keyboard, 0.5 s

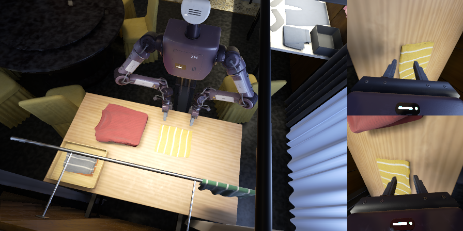R -4 1376 680, -4 84 -54, 16 54 83, 46. L 191 1376 640, -20 84 -51, -16 -54 -82, 46. Base. Camera 2265, 4 89 45, 100 -4 0

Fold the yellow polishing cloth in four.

R> d4 f4 s41 i5 q12 j7 z7 L> a10 f4 s2 i7 q12 j9 z8
